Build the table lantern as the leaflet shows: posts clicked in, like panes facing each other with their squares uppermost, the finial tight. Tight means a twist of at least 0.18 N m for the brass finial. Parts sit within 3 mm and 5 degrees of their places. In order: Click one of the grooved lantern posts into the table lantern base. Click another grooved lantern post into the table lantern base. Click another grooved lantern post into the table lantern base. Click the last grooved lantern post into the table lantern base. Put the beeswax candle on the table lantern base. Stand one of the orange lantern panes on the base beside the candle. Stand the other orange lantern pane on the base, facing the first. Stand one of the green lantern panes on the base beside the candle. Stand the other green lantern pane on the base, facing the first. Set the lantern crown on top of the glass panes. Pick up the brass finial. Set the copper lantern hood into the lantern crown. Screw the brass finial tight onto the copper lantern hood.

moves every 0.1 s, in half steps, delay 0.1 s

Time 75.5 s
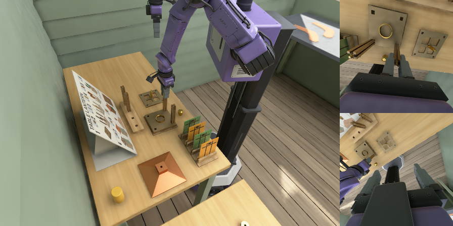C546 R487606494500600500491500600094e528540566 L498667444500600500457500590018e524537417

hold
L500508500
L500514500
L500520500
L500520500
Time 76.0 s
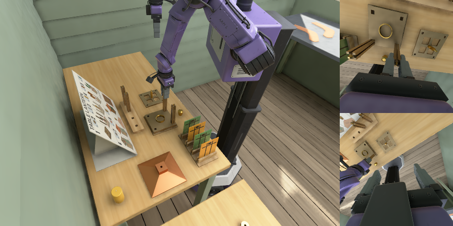C546 R487605494500600500491500600094e528540566 L498668444500600500457500590018e523538417

hold
hold
L500512500
L500504500
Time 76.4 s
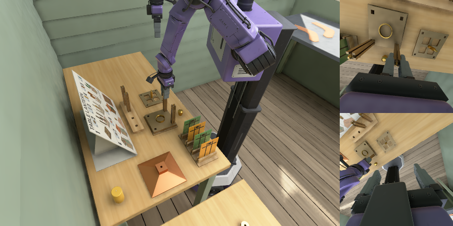C546 R487605494500600500491500600094e528540566 L498668444500600500457500590018e523538417

L500498500
L500494500
hold
L500492500
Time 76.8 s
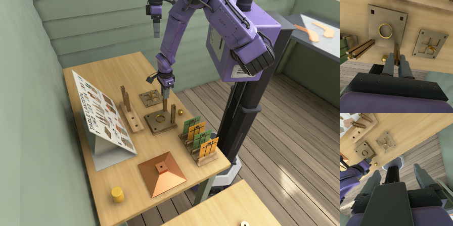C546 R486606494500600500491500600094e528540566 L498668444500600500457500590018e524538417

hold
hold
L500494500500500500519
hold
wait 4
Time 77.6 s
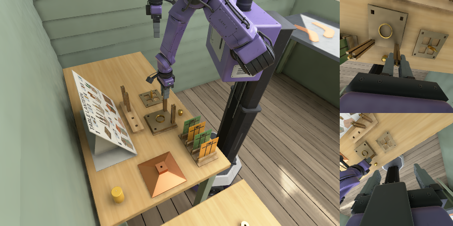C546 R486605494500600500491500600094e528540566 L498668444500600500457500590032e524537417

L502486499
L500458500
L479436500
L445428500
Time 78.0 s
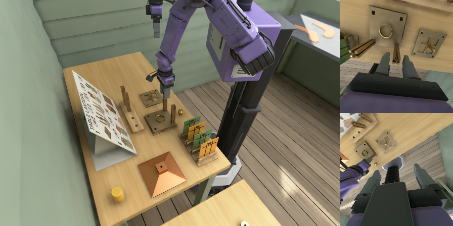C546 R486606494500600500491500600094e528540566 L498665444500600500457500590037e525535415

L409440499500500500506
L379456500e472524470
L368478499
L361492500500498500500
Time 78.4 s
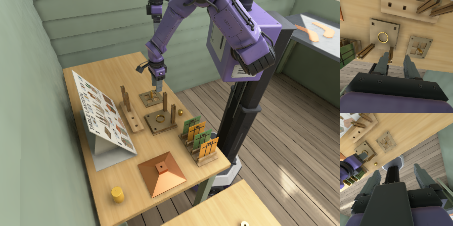C546 R487605494500600500491500600094e528540566 L485654444500600500457500590043e525534408

L368504501
L375514500
L391520500
L407522500
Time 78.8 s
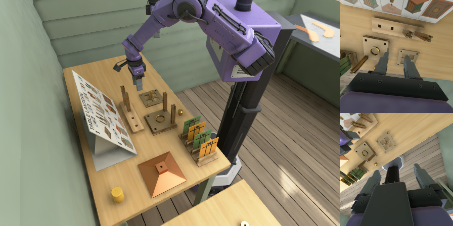C546 R487606494500600500491500600094e528540566 L462653444501600500456500590043e515546406

L434518500
L464512501
hold
hold
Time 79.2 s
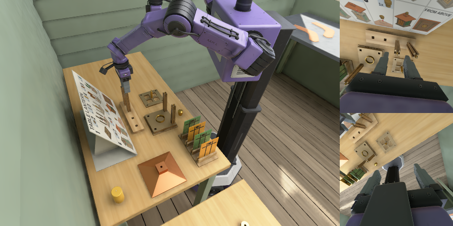C546 R486606494500600500491500600094e528540566 L448656443501600500456500590043e510556408

hold
L500500500
L498514501
L498536501500498500500
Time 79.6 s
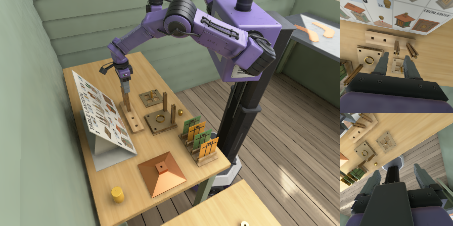C546 R487605494500600500491500600094e528540566 L448657443500600500456500590043e510556408

L500552500
L500556500
L500546500
L500538500
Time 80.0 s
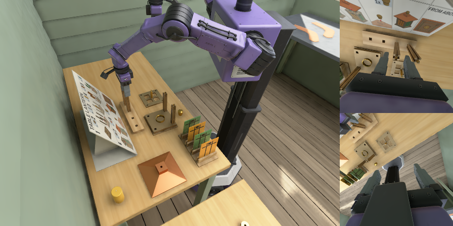C546 R487606494500600500491500600094e528540566 L448664443500600500455500590043e508561409

L500524500
hold
hold
hold
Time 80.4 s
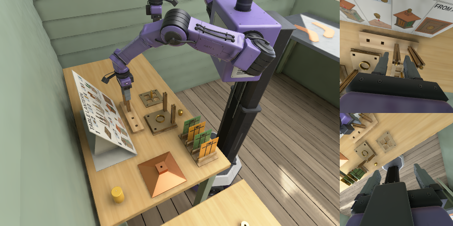C546 R487606494500600500491500600094e528540566 L448669443500600500455500590043e507565410

L502500499500500500460
L502500499500500500460
L500500500500500500460
L500500500500500500483
hold
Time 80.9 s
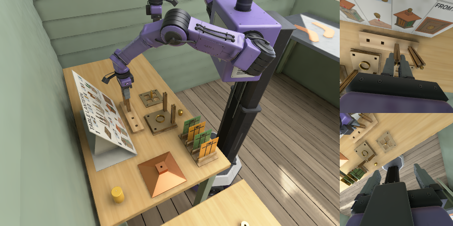C546 R487606494500600500491500600094e528540566 L448669443500600500455500590017e507564410

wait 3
L500472500
L505444497
L528424476
L559430450
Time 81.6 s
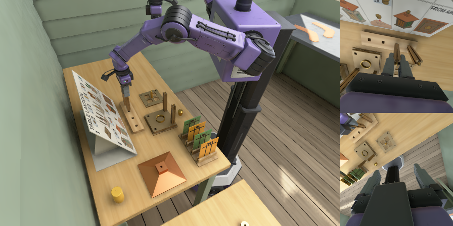C546 R486606494500600500491500600094e528540566 L448664443500600500455500590018e508562409

L586446424
L598464413499502498500
L604486407
L604500407
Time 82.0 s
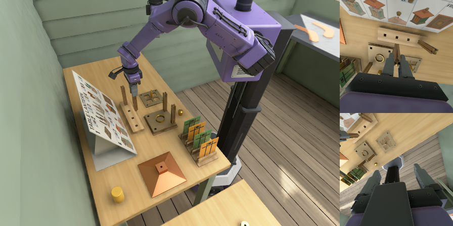C546 R487605494500600500491500600094e528540566 L463655431499600500456499590018e515545400

L600512412
L593520420499502498500
L579524432
L565522444
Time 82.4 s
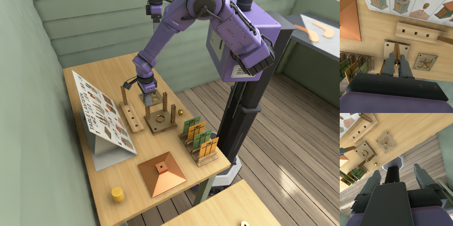C546 R487606494500600500491500600094e528540566 L480657416499600500457500590018e524536391

L541514466
hold
hold
hold
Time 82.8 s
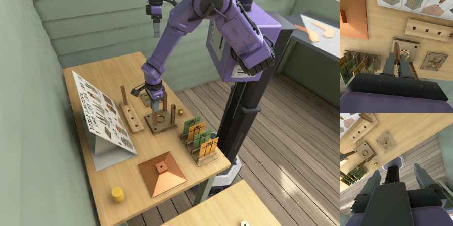C546 R487605494500600500492500600094e528540566 L486659410500600500457500590018e526534388

hold
hold
hold
L501512497
L501522497
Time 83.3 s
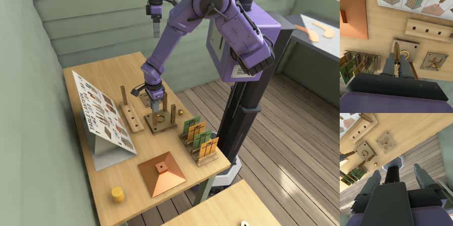C546 R487606494500600500491500600094e528540566 L486659410500600500457500590018e526534388

L501528497
L498526501
L500522500
L500518500
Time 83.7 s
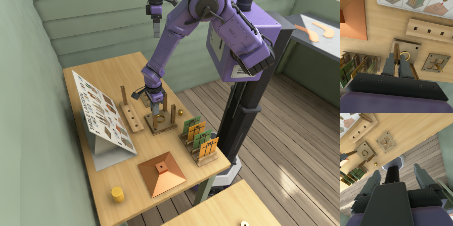C546 R486606494500600500491500600094e528540566 L486664410500600500457500590018e524536389

L500516500
L500514500
L500510500
hold
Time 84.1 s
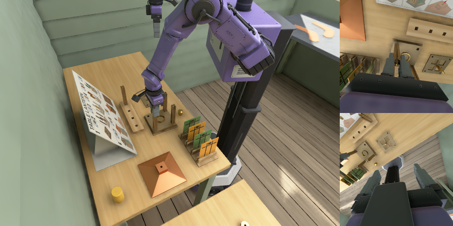C546 R487606494500600500491500600094e528540566 L486667410500600500457500590018e522538390

hold
hold
L500508500
L500514500
L500520500
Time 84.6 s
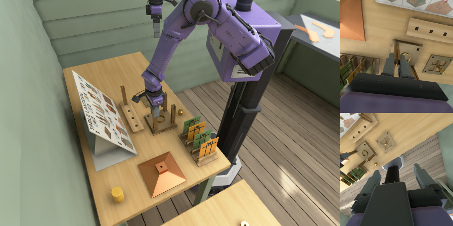C546 R487605494500600500491500600094e528540566 L486668410500600500457500590018e521539390

L499520498
L499522498
L499520498
L499512498
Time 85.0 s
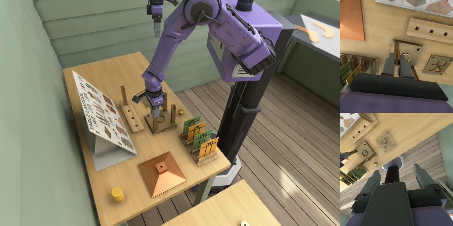C546 R487605494500600500491500600094e528540566 L486668410500600500457500590018e520540390

L499504498
L499498498
L499494498
hold
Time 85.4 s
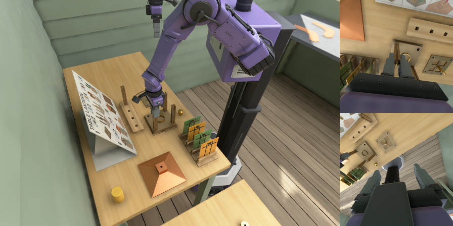C546 R487606494500600500491500600094e528540566 L486668410500600500457500590018e521539390

hold
hold
L500494500500500500519
hold
hold
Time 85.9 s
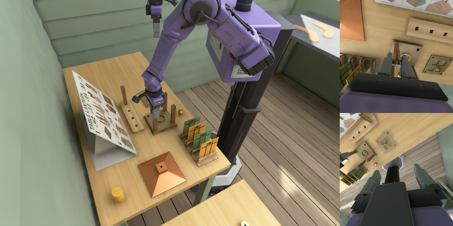C546 R486605494500600500492500600094e528540566 L486668410500600500457500590037e521539390

L502500499
L500486500e510490501
L500458500e526474493
L488434511e534466491
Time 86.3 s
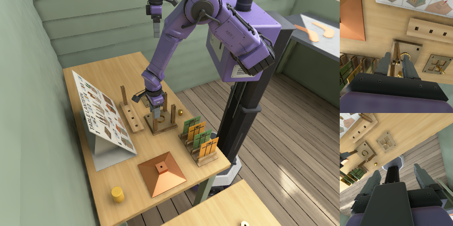C546 R486606494500600500491500600094e528540566 L486666410500600500457500590037e521538390

L468424533
L446436556500500500506
L429452575
L419472585
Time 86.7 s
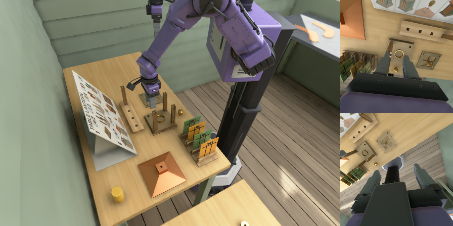C546 R487605494500600500491500600094e528540566 L481654416500600500457500590043e526533390

L414482590
L416492589500498500500
L416498589
L418506588
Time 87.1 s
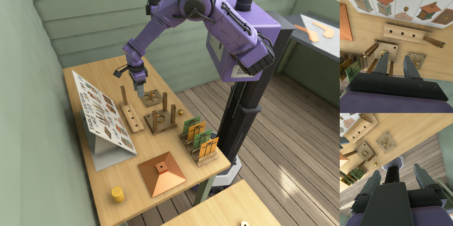C546 R486606494500600500492500600094e528540566 L466651432500600499456501590043e520539398

L416512589
L419516585
L424522578
L434522568501498502500
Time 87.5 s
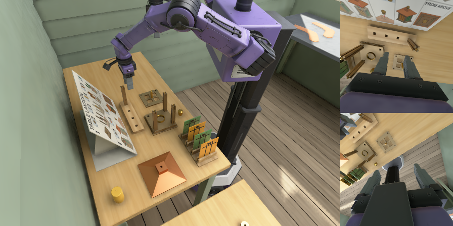C546 R487606494500600500491500600094e528540566 L451653447501600499456501590043e512552408

L446524556
L461518542
hold
L490504507
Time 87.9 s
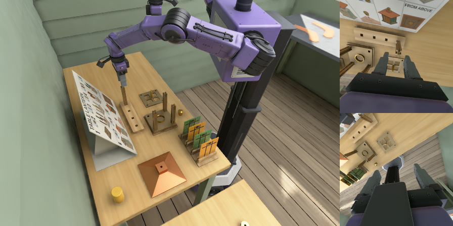C546 R487606494500600500491500600094e528540566 L442656456501600500455501590043e508566417

hold
hold
hold
L499522498
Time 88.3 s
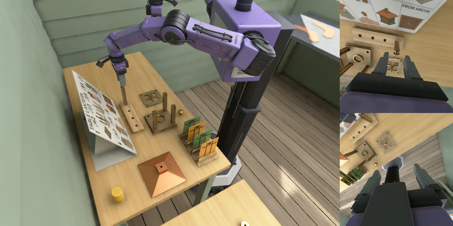C546 R487606494500600500491500600094e528540566 L441657457500600500455500590043e508568418

L497544499
L499560498
L497554499e493542499
L500542500e493534495
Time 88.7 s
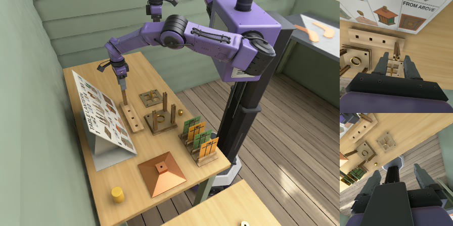C546 R487606494500600500491500600094e528540566 L441664457500600500455500590043e507572418

L500530500e497524495
L500518500
hold
hold
